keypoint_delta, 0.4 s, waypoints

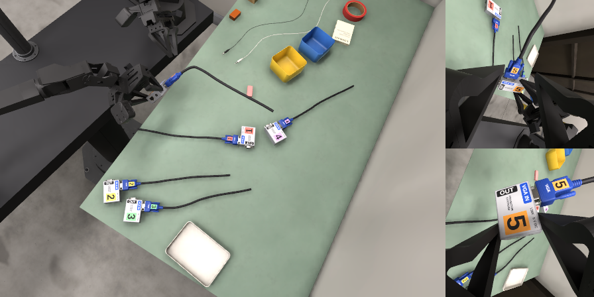R -145 776 434, 66 73 17, 70 -68 21, 49. L -96 705 526, 34 60 -72, -20 -70 -68, 44. Camera 992, 6 94 33, 100 -7 0

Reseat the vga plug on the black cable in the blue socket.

R517550492480489566480521508 L530501515520499508512499510
